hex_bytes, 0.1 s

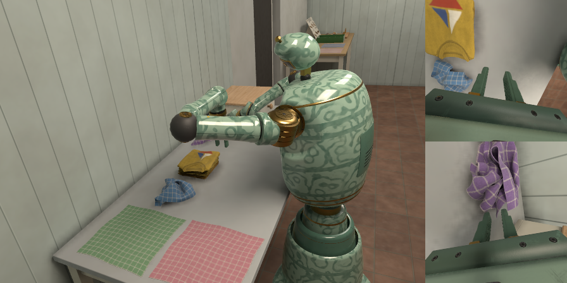R 7 740 1709, -68 62 39, -53 -78 32, 22. L -16 586 1193, 4 100 7, 89 0 -46, 31. Base. Camera 1558, -4 43 90, 100 9 0

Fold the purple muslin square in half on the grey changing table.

800809845800800800D06800800800800800800B76800800800
